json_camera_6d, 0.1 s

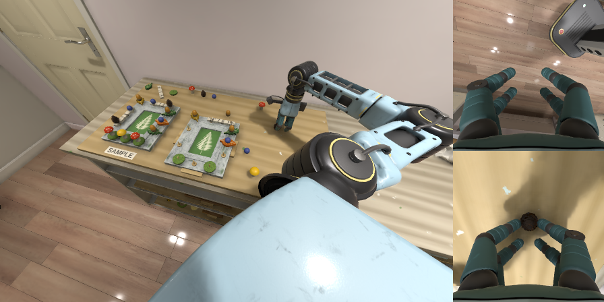R 241 -109 655, 0 60 80, 26 -77 58, 24, tips 18 -19 131, 19 21 131, -19 18 130, -19 -16 130. L -463 374 184, 0 60 80, 100 6 -4, 39, tips 19 27 131, 19 -28 131, -19 -28 131, -19 28 131. Base. Head -47 53. Camera 1342, 0 -60 -80
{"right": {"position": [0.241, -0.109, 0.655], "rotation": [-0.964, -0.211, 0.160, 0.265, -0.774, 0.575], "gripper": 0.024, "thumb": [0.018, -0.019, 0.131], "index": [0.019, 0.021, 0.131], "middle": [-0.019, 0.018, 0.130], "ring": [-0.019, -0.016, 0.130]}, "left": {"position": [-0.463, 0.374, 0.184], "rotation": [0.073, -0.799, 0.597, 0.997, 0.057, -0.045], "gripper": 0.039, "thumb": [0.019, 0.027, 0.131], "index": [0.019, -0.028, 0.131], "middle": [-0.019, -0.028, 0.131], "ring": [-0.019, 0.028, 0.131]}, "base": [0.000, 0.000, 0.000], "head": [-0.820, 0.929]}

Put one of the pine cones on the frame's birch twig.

{"right": {"position": [0.241, -0.110, 0.655], "rotation": [-0.964, -0.211, 0.160, 0.265, -0.774, 0.575], "gripper": 0.008, "thumb": [0.018, -0.010, 0.128], "index": [0.019, 0.007, 0.126], "middle": [-0.019, 0.007, 0.126], "ring": [-0.019, -0.006, 0.127]}, "left": {"position": [-0.463, 0.374, 0.184], "rotation": [0.073, -0.799, 0.598, 0.997, 0.057, -0.046], "gripper": 0.039, "thumb": [0.019, 0.028, 0.131], "index": [0.019, -0.028, 0.132], "middle": [-0.019, -0.027, 0.131], "ring": [-0.019, 0.028, 0.131]}, "base": [0.000, 0.000, 0.000], "head": [-0.819, 0.929]}
